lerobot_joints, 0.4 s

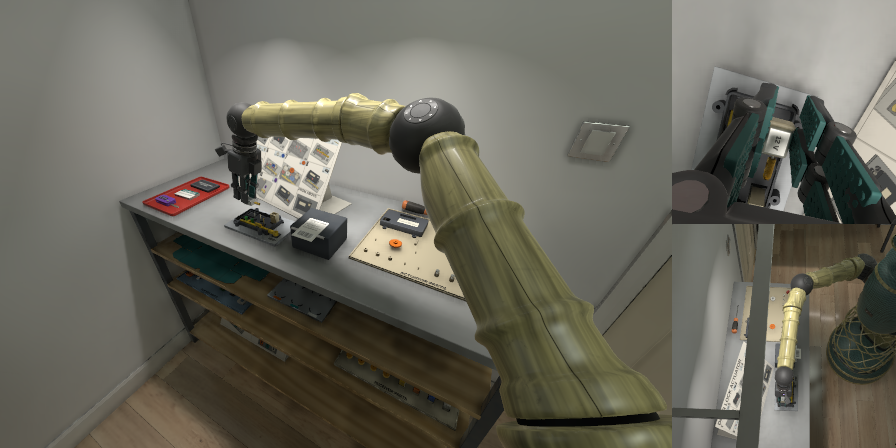R joints 113 5 63 59 -56 -69 -5, 946 127 90, 15 18 -97, 78 -63 0, 22. Torso joints 482. Base. Camera 138 -15 490, 82 -15 -55, -17 -98 0
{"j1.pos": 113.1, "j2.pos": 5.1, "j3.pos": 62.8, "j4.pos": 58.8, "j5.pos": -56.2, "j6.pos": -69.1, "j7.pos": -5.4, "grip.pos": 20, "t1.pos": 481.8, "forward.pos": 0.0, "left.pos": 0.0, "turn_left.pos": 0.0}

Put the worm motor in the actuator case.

{"j1.pos": 112.2, "j2.pos": 5.0, "j3.pos": 61.8, "j4.pos": 59.2, "j5.pos": -56.6, "j6.pos": -67.1, "j7.pos": -5.2, "grip.pos": 0, "t1.pos": 482.0, "forward.pos": 0.0, "left.pos": 0.0, "turn_left.pos": 0.0}
